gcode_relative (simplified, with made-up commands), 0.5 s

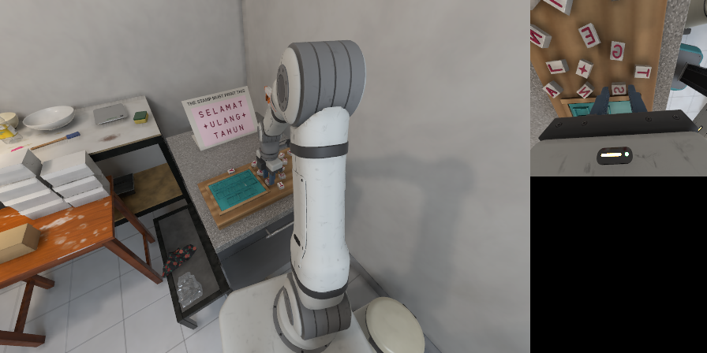R 513 -46 66, 0 0 -100, -96 -27 0, 34. Base. Head -17 46. Camera 1 126 637, 66 -20 -72, -29 -96 0

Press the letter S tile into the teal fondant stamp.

G91 G1 X0.6 Y0.0 Z-9.5 A0.0 B0.0 C0.0 S0.4
